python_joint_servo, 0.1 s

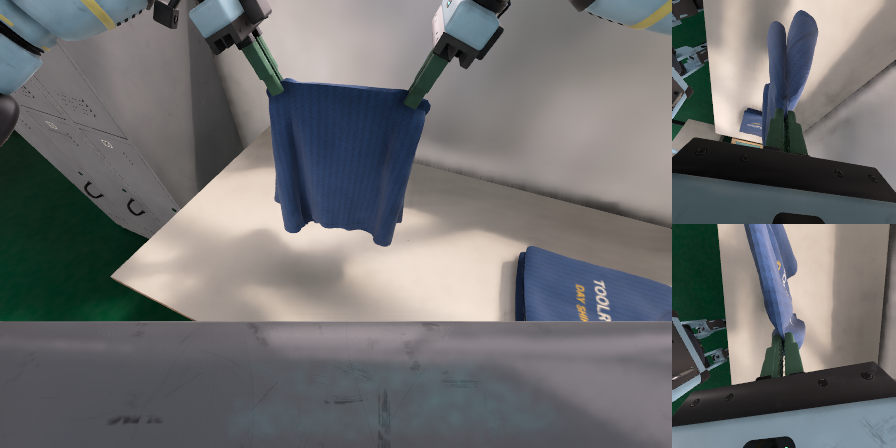R joints 116 35 -83 90 -69 88 -19, 480 -116 1244, 7 34 -94, 98 -21 0, 5. L joints 109 25 -75 71 -69 95 -50, 520 95 1244, -5 -41 -91, 98 -20 4, 4. Torso joints 513. Base. Head 0 52. Camera 93 0 1431, 62 0 -79, 0 -100 0
right.servo_j([2.020, 0.610, -1.447, 1.566, -1.198, 1.528, -0.332])
right.gripper.move(0.005)
left.servo_j([1.900, 0.444, -1.304, 1.237, -1.204, 1.659, -0.878])
left.gripper.move(0.004)
torso.move(0.513)
base.move(0.000, 0.000, 0.000)
head.move(0.000, 0.908)

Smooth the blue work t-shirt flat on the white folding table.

right.servo_j([2.045, 0.612, -1.474, 1.628, -1.223, 1.529, -0.186])
right.gripper.move(0.002)
left.servo_j([1.895, 0.410, -1.305, 1.185, -1.223, 1.672, -0.993])
left.gripper.move(0.001)
